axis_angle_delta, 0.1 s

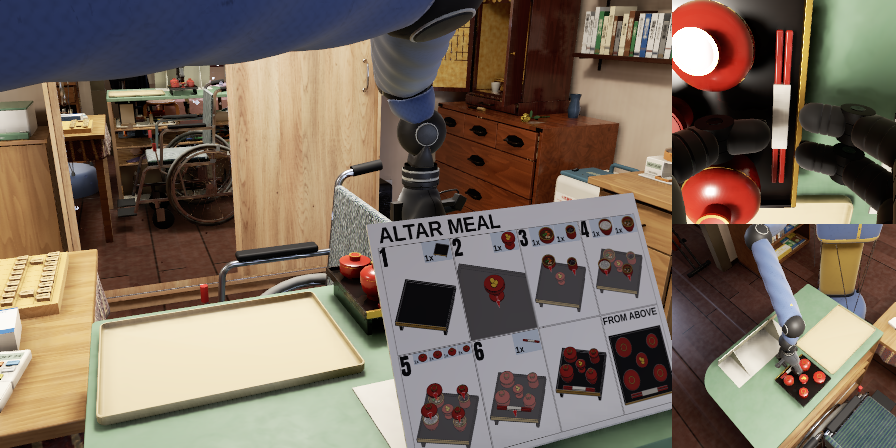R 978 -320 75, -3 -4 -100, -67 -74 5, 18, tips 0 -21 159, 15 20 160, -15 19 160. Base. Camera 117 -639 502, 83 46 -33, 48 -87 0

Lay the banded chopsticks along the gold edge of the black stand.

position: 0.0 0.0 2.9; rotation: -0.32 0.94 0.07 0.1; gripper: 1.9; thumb: 0.0 0.0 0.0; index: 0.0 0.0 0.0; middle: 0.0 0.0 0.0
